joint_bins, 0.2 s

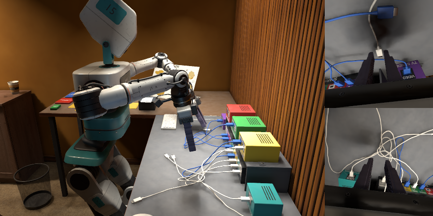R joints 124 67 -111 108 98 -86 35, 467 -339 188, 21 2 -98, -8 100 0, 30. L joints 104 48 -120 111 64 -54 67, 544 207 43, 47 -7 -88, 14 99 0, 25. Torso joints 311. Base. Camera 453 -1187 634, -10 94 -33, 99 10 -2

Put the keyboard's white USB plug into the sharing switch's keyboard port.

128 128 128 128 128 128 128 59 120 124 127 124 115 130 140 49 128 128 128 128
